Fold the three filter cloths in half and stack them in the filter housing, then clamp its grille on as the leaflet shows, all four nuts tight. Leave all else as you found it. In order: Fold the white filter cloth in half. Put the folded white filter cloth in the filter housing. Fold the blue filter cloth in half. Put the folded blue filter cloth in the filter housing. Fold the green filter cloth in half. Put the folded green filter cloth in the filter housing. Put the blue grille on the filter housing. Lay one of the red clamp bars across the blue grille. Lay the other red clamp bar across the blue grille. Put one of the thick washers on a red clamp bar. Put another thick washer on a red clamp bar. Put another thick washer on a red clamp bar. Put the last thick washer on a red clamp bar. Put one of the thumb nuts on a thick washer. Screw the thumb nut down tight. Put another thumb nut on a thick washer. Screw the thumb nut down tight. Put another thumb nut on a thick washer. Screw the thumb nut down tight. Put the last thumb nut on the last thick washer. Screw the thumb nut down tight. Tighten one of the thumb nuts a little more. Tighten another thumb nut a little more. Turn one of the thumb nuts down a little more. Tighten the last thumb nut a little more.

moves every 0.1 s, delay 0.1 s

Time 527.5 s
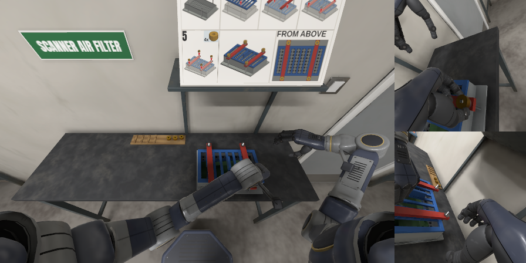C549 R592631338469593521424462552064t515507624i521586626m504587625r488587622l472589609e589627263 L558651308500600500418500442011t514471625i515434625m507456569r490459563l478460557e471632266 E500549

Li504511497
Lt496487498i505512497
Lt496486498i505512497
Lt497485498i504513497
Lt499486498i502513497
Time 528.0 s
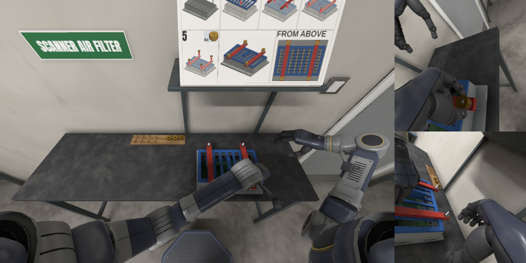C549 R592631338469593521424462552064t515507624i521586626m504587625r488587622l472589609e589627263 L558651308500600500418500442008t507469625i523436626m507456569r490459563l478460557e471632266 E500549

Lt500486498i500513497
Lt497498499i503503499
Lt496500499i504500499
Lt496502500i504498500
Lt499504500i500496500
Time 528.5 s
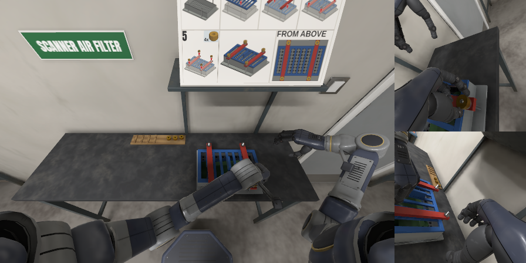C549 R592631338469593521424462552064t515507624i521586626m504587625r488587622l472589609e589627263 L558651308500600500418500442003t500466624i531439625m507456569r490459563l478460557e471632266 E500549

Lt506507500i493493500
Lt513508500i487492500
Lt515506500i486494500
Lt510501500i491500500
Lt505494499i497507499
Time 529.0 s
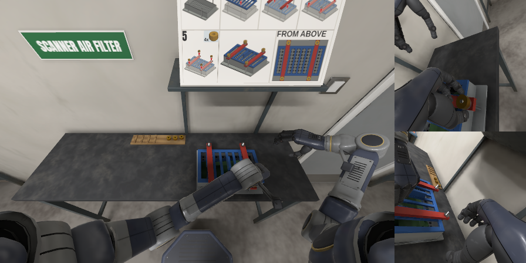C549 R592631338469593521424462552064t515507624i521586626m504587625r488587622l472589609e589627263 L558651308500600500418500442017t514474625i516430625m507456569r490459563l478460557e471632266 E500549

Lt502488498i500512498
Lt501488498i501512498
Lt498489498
Li503511497
Lt497489497i504511497
Lt496488497i505511497
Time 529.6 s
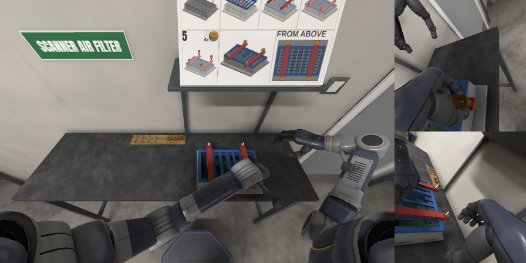C549 R592631338469593521424462552064t515507624i521586626m504587625r488587622l472589609e589627263 L558651308500600500418500442011t514471625i516434626m507456569r490459563l478460557e471632266 E500549

Lt496487498i505512497
Lt497486498i504513497
Lt498485498i502513497
Li500513497
Lt501486498
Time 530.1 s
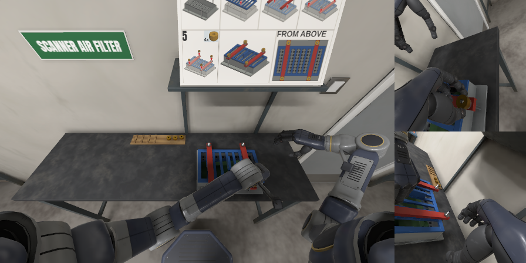C549 R592631338469593521424462552064t515507624i521586626m504587625r488587622l472589609e589627263 L558651308500600500418500442005t504467625i526438626m507456569r490459563l478460557e471632266 E500549

Lt496499500i503501500
Lt495502500i505498500
Lt497503500i503497500
Lt503506500i497494500
Lt511507500i490493500
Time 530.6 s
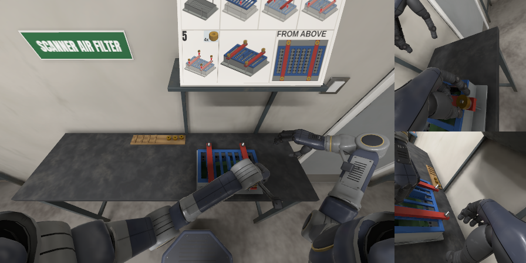C549 R592631338469593521424462552064t515507624i521586626m504587625r488587622l472589609e589627263 L558651308500600500418500442006t498467625i531437626m507456569r490459563l478460557e471632266 E500549

Lt515507499i486494499
Lt512503499i488498499
Lt507497499i494504499
Lt503491499i499510499
Lt501488498i501512498
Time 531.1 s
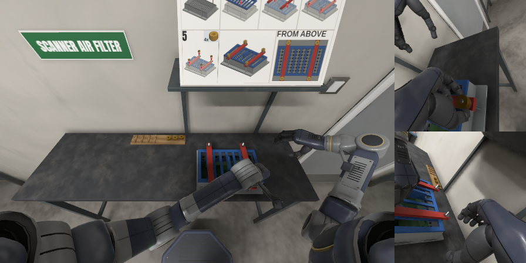C549 R592631338469593521424462552064t515507624i521586626m504587625r488587622l472589609e589627263 L558651308500600500418500442013t515472624i515433625m507456569r490459563l478460557e471632266 E500549

Lt499489498i502511498
Lt498490498
hold
L499500499
Lt498489497i502511497
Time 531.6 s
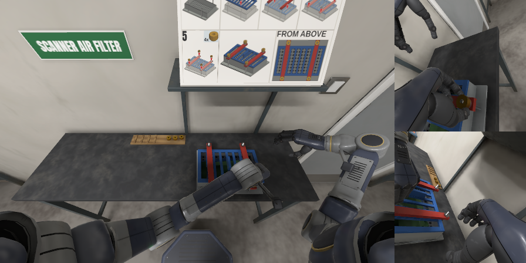C549 R592631338469593521424462552064t515507624i521586626m504587625r488587622l472589609e589627263 L558651308500600500418500442011t514471625i516434625m507456569r490459563l478460557e471632266 E500549

Li503511497
hold
Lt498489498i502511497
hold
Lt499500500i501499500
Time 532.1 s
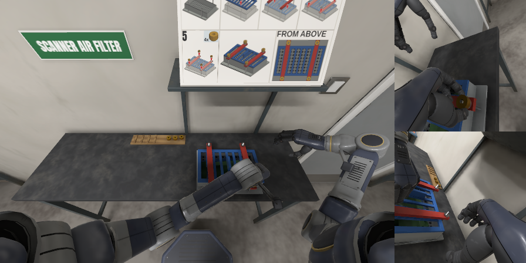C549 R592631338469593521424462552064t515507624i521586626m504587625r488587622l472589609e589627263 L558651308500600500418500442010t510470625i519435626m507456569r490459563l478460557e471632266 E500549

Lt499504500i502496500
Lt499504500
Lt501503500i500497500
Lt503502500i497498500
Lt505502500i495499500
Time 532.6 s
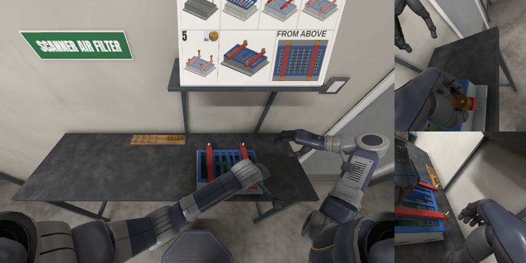C549 R592631338469593521424462552064t515507624i521586626m504587625r488587622l472589609e589627263 L558651308500600500418500442016t510474625i520431626m507456569r490459563l478460557e471632266 E500549

Lt505501500i495499500
Lt503497499i497503499
Lt502491499i500508499
Lt501487498i501512498
Lt498488498i502512498
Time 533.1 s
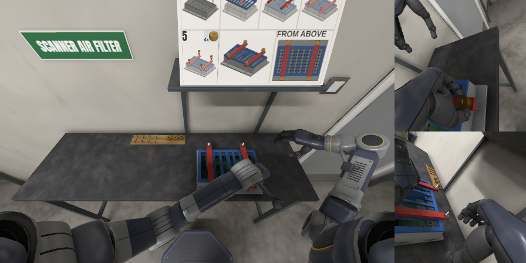C549 R592631338469593521424462552064t515507624i521586626m504587625r488587622l472589609e589627263 L558651308500600500418500442012t515472625i515433625m507456569r490459563l478460557e471632266 E500549

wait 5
Li502511497
Lt500489497
hold
Lt502489497i501510497
Lt501494498i500505498
Lt500502500i500499500
Lt500504500i500496500
hold
Lt501502500
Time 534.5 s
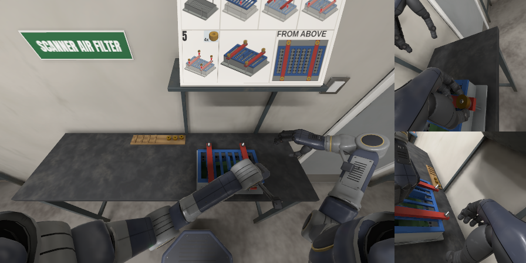C549 R592631338469593521424462552064t515507624i521586626m504587625r488587622l472589609e589627263 L558651308500600500418500442016t513474625i516430625m507456569r490459563l478460557e471632266 E500549

Lt502501500i499499500
hold
Lt499500500
Lt500501500i499501500m499501504r500500502l500501501
Lm499501505r500501503l501501503
Lt501498500
Lt501494500i500505500
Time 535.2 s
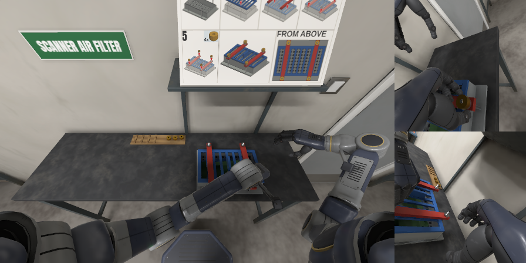C549 R592631338469593521424462552064t515507624i521586626m504587625r488587622l472589609e589627263 L558651308500600500418500442017t515475625i515430625m506457573r490460566l479461559e471632266 E500549

hold
Lt500498500i500505500
Lt500497499i500503499
Lt501493498i501507498m500500498r500499498l500500499
Lt501490498i501508498m500500497r500500497l500500497
Lt501491498m500500497
Lt501491498i501508498m500500497r500500497l501500497
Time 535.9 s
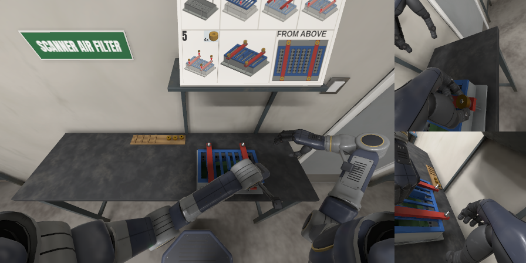C549 R592631338469593521424462552064t515507624i521586626m504587625r488587622l472589609e589627263 L558651308500600500418500442012t515472624i515433625m506457572r490460564l479461557e471632266 E500549

Lm500500497r500500497
Lm500500497r500500497l501500498
Lm500500497r500500497l500500498
hold
Lm500500497r500499497l500500498
hold
